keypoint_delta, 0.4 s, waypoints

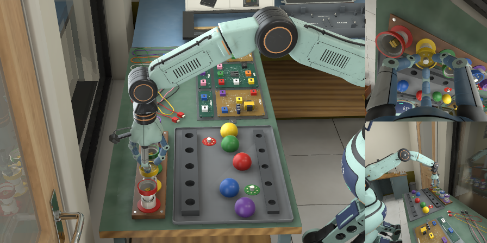R -124 962 1220, 0 100 1, 8 -1 100, 30, tips 0 -22 146, 20 12 146, -20 11 145. Base. Camera 1061, -2 56 83, 100 3 0

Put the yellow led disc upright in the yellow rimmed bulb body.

R520476525497499512501499487t500505498i491495496m507495497 B500500500
